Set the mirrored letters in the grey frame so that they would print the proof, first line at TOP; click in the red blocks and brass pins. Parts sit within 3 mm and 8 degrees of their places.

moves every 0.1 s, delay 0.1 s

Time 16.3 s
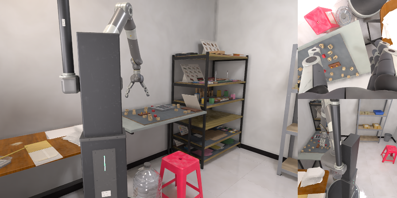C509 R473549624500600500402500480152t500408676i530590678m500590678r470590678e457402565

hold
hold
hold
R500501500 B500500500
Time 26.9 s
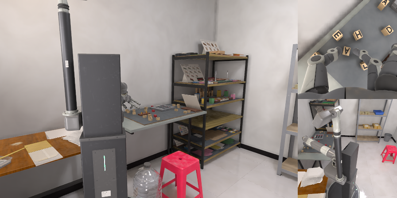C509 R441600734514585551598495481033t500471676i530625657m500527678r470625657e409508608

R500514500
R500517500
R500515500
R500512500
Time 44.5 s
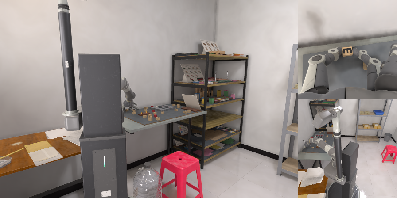C509 R436610750478569569591490539029t500472676i530622659m500525678r470623659e440525611

R503490499i500492506r500493505
R514479497500503500500i500493505r500493505
R527471493500506500500
R544474489500509500500i500496503r500496503
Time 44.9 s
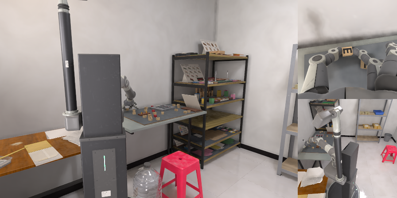C509 R438605749479569570592490537029t500473676i530613666m500525678r470613666e441520611

R557482486499511500500
R563490486499512500500
R564493486500513500500
R563497485500513500500
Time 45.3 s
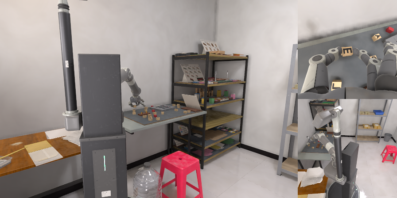C509 R462597744491569572597490522029t500473676i530609669m500525678r470610669e449506607

R563500485500513500500
R564503486500513499500
R564505486500513499500
R563508486500513500500
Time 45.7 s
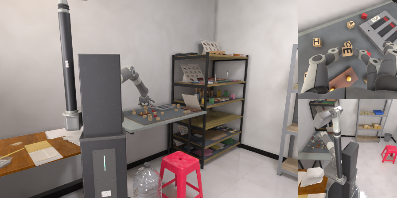C509 R491597737505569573599490502029t500473676i530609669m500525678r470609669e457503604

R560512487500513500500
R552518489500511499500
R540520491500508499500
R523517494500505499500
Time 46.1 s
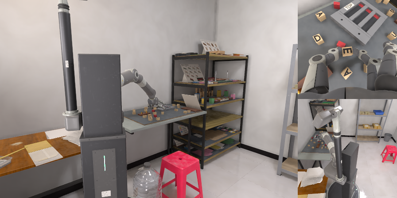C509 R517602731518569570598490484029t500473676i530609669m500525678r470609669e463511604

R508512498
R500509500
R499507500
R500506500
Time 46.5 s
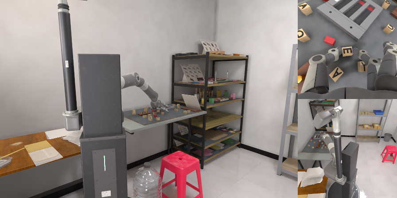C509 R523608729522569569597490480029t500473676i530609669m500525678r470609669e465517604

R500504500
hold
hold
Rt500503499m500496499
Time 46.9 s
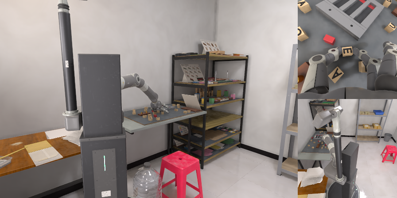C509 R523610729522569569597489480029t500473676i530609669m500525678r470609669e466518604

Rt500501500m500498500
Rt500499500m500501500
Rt500498500m500502500
Rt500496500m500503500
Rt500495500m500504500
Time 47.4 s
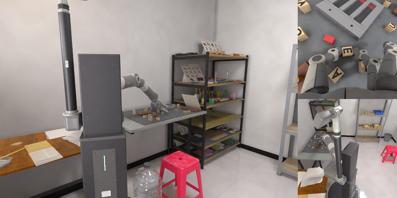C509 R523610729522569569597489480032t500472676i530609669m500527679r470609669e466518604

Ri500507495r500507495
Ri500511492m500502499r500511492
Rt500499499i500512491r500512491
Ri500509493r500509493
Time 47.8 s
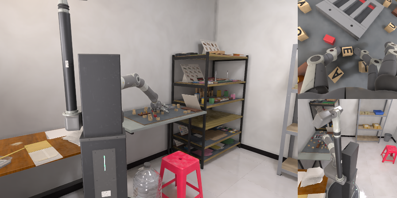C509 R523610729522569569597489480039t500467677i530615665m500530679r470615665e466518604

R500499500i500506495
R500496500r500503497
R498490498499499501500r500501499
R489481489498492501500r500501499
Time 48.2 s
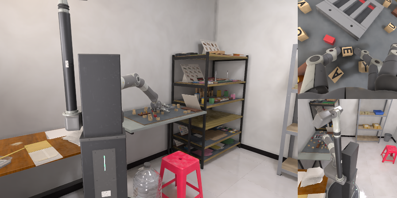C509 R523609729522569569597489480040t500467676i530624658m500530678r470624658e466518604

R479474478496485500500r500503497e513451486
R469472468494477500500r500503497e517446478
R460475461493471501500e518451475
R457478458492468500500
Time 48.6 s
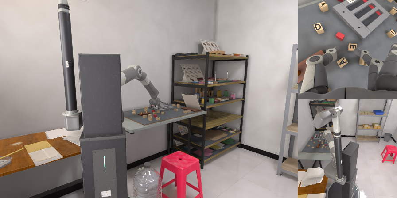C509 R514600721507572569599489501040t500467676i530624657m500530678r470623659e471499598

R455481458492468499500
R454483458492468499500
R455484457491467498500
R455483458492467497500
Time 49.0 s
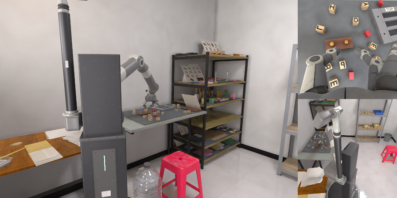C509 R494591703479579557587489547040t500467676i530624657m500530678r470622659e474482588

R454484458492468496500
R453485458493467495500
R452485458493467495500
R452485458494468494500
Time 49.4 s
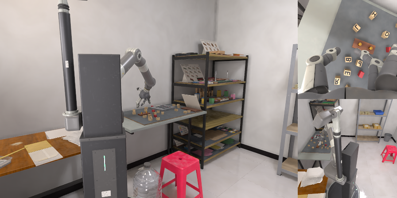C509 R471583681462587531548490587040t500467676i530624657m500530678r470622659e467468582

R452485458495468493500
R451485458496467493500
R451486458497468493500
R451486458498468493500
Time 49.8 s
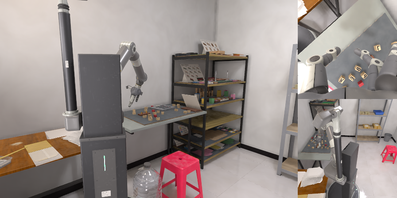C509 R452577665462592511507492599040t500467676i530624657m500530678r470622659e459460577

R450485457499468492500
R451486457500468492500
R451486456500468492500
R450486456501468493500
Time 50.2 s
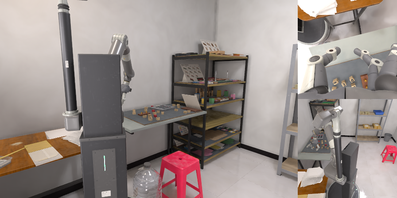C509 R431571646472596495459493591040t500467676i530624657m500530678r470622659e447448569

R450486456503468493500
R450486455504468493500
R450486455504469494500
R451487456505469495500
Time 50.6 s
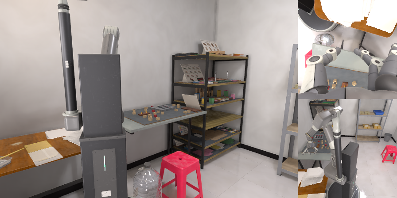C509 R409565626487599490421496561040t500467676i530624657m500530678r470622659e435439555

R452487457506470496500
R456488459505472497500
R462490463505475498500
R471495472504481499500
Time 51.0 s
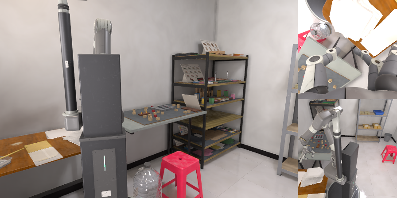C509 R386559605499600497401499514040t500467676i530624657m500530678r470622659e425432535

R479498480502487500500
R489501490501493500500
R496503497
hold
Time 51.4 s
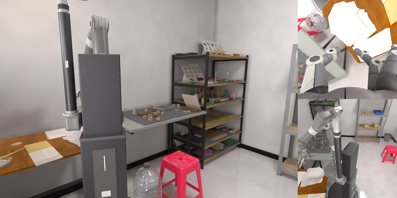C509 R378558598500600501400500497040t500467676i530624657m500530678r470622659e424432531

hold
hold
hold
B496500503
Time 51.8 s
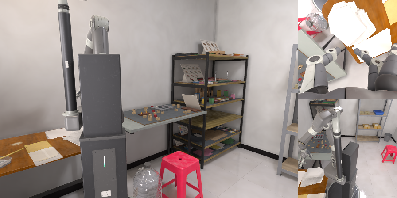C509 R378559598500600500400500497040t500467676i530624657m500530678r470622659e424432532

B485500512
B470499524
B457499535
R500499497 B449498540
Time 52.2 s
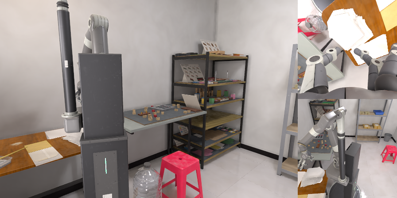C509 R375559587500600500400500492040t500467676i530624657m500530678r470622659e424432525

B446498543
B449498540
B458499533
B470499524
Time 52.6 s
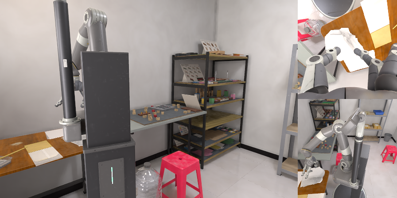C509 R371558556500600501402500479040t500467676i530624657m500530678r470622659e427432502

B485500513
R500501502 B495500504
R500501503499500500500 B497500504
B493500510
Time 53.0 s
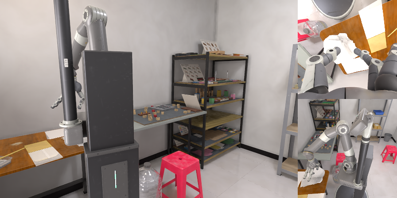C509 R370559548500600500403500476040t500467676i530624657m500530678r470622659e429432493

B488499517
B484499522
R500500499 B481499525
B478499529
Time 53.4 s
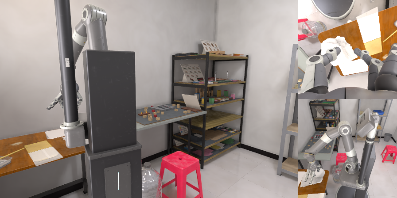C509 R368559539500600500404500470040t500467676i530624657m500530678r470622659e429432489

B475499534
B471499539
B468498543
R500500499 B465498548
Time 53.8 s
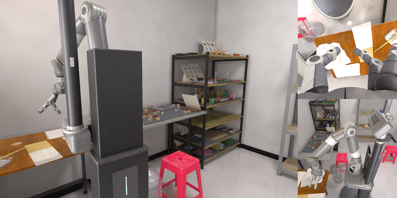C509 R365559519500600500408500460040t500467676i530624657m500530678r470622659e432432477

B462498551
B459498555
B456497560
B454497563
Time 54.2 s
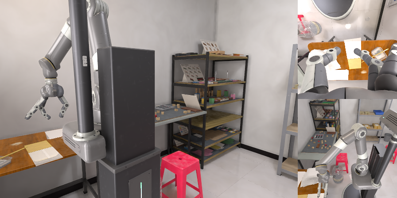C509 R365559490500600500417500445040t500467676i530624657m500530678r470622659e437432460

R500499500 B452497565
B450496568
B447496572
R501500499 B445496573
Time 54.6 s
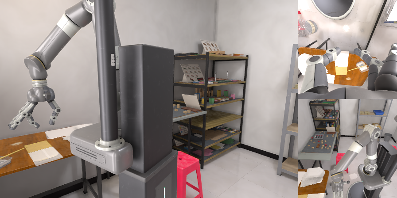C509 R372559453500600500430500428040t500467676i530624657m500530678r470622659e449432440

B444496575
B443495578
B442495580
R500500500500499500500 B441495580
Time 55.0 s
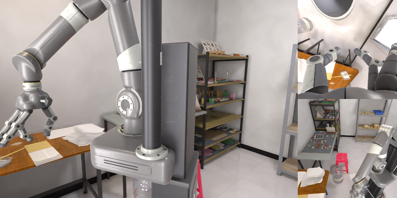C509 R390559414500600500450500414040t500467676i530624657m500530678r470622659e467432421

B440495580
B439495582
B439494583
B440494583
